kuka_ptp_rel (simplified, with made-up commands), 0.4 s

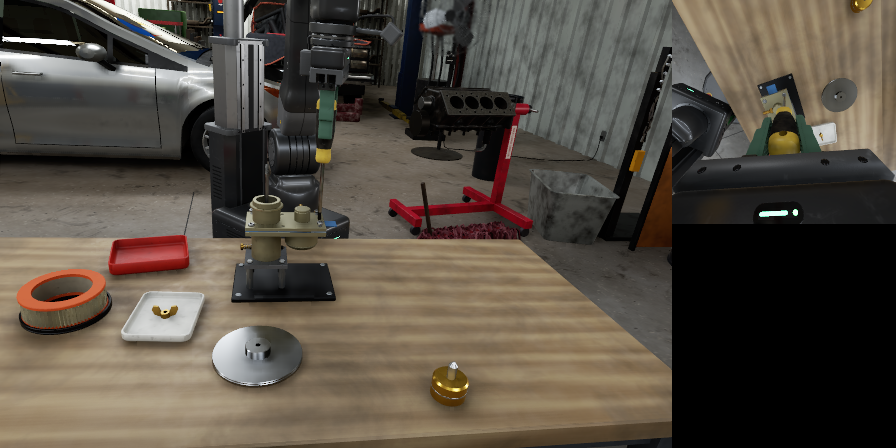R joints 31 17 73 0 90 -65, 400 -285 296, -1 0 -100, 55 -84 -1, 32. Torso joints 385. Base. Camera 863 -846 439, -56 73 -39, 77 63 7

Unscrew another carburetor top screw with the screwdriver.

PTP_REL {A1 0.44, A2 0.12, A3 -0.14, A4 0.32, A5 -0.06, A6 48.82}
GRIP(21.8)
